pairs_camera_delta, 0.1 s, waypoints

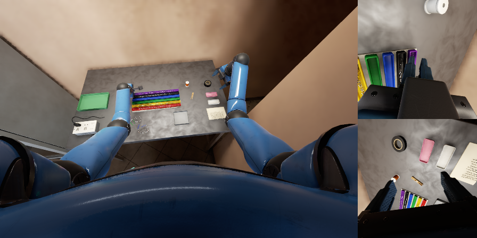R 268 -258 853, -22 17 96, 48 88 -5, 94. L -362 -210 985, -11 -11 99, -2 -99 -11, 13. Camera 847, 0 -45 -89

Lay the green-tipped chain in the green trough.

R: position x=+0 y=+0 z=+0 rotation rx=-0.4 ry=+0.5 rz=+0.0 | L: position x=+1 y=+9 z=-19 rotation rx=-1.8 ry=-0.8 rz=+4.3 grip=+3
